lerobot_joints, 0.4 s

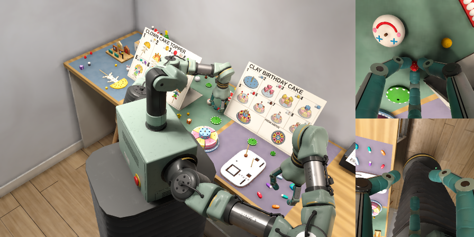R joints 131 68 -98 124 -110 133 8, 331 -329 1111, 0 0 -100, -100 -5 0, 53, tips 0 -35 147, 30 17 147, -30 18 146. L joints 72 48 -81 72 -130 98 6, 560 390 795, 0 0 -100, 97 23 0, 12, tips 0 14 147, 12 -7 147, -12 -7 147. Torso joints 330. Base. Camera -303 -738 2018, 35 64 -68, 89 -44 4
{"right_j1.pos": 130.5, "right_j2.pos": 67.7, "right_j3.pos": -97.8, "right_j4.pos": 124.2, "right_j5.pos": -109.6, "right_j6.pos": 133.3, "right_j7.pos": 7.5, "right_grip.pos": 38, "right_thumb_x.pos": 0.0, "right_thumb_y.pos": -34.7, "right_thumb_z.pos": 146.6, "right_index_x.pos": 30.2, "right_index_y.pos": 17.0, "right_index_z.pos": 147.0, "right_middle_x.pos": -29.9, "right_middle_y.pos": 17.7, "right_middle_z.pos": 146.4, "left_j1.pos": 71.8, "left_j2.pos": 48.5, "left_j3.pos": -80.7, "left_j4.pos": 71.6, "left_j5.pos": -129.8, "left_j6.pos": 98.3, "left_j7.pos": 6.0, "left_grip.pos": 8, "left_thumb_x.pos": 0.0, "left_thumb_y.pos": 13.6, "left_thumb_z.pos": 146.8, "left_index_x.pos": 12.4, "left_index_y.pos": -7.0, "left_index_z.pos": 146.8, "left_middle_x.pos": -12.0, "left_middle_y.pos": -6.8, "left_middle_z.pos": 146.9, "t1.pos": 330.4, "forward.pos": 0.0, "left.pos": 0.0, "turn_left.pos": 0.0}

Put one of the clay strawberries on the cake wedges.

{"right_j1.pos": 130.6, "right_j2.pos": 67.7, "right_j3.pos": -97.8, "right_j4.pos": 124.2, "right_j5.pos": -109.6, "right_j6.pos": 133.3, "right_j7.pos": 7.5, "right_grip.pos": 37, "right_thumb_x.pos": 0.0, "right_thumb_y.pos": -34.5, "right_thumb_z.pos": 146.6, "right_index_x.pos": 30.3, "right_index_y.pos": 17.0, "right_index_z.pos": 147.0, "right_middle_x.pos": -30.1, "right_middle_y.pos": 17.9, "right_middle_z.pos": 146.4, "left_j1.pos": 73.7, "left_j2.pos": 49.3, "left_j3.pos": -81.1, "left_j4.pos": 73.3, "left_j5.pos": -129.9, "left_j6.pos": 100.4, "left_j7.pos": 6.0, "left_grip.pos": 0, "left_thumb_x.pos": 0.0, "left_thumb_y.pos": 7.4, "left_thumb_z.pos": 143.4, "left_index_x.pos": 3.9, "left_index_y.pos": -2.4, "left_index_z.pos": 141.3, "left_middle_x.pos": -4.6, "left_middle_y.pos": -2.5, "left_middle_z.pos": 142.4, "t1.pos": 330.4, "forward.pos": 0.0, "left.pos": 0.1, "turn_left.pos": 0.0}
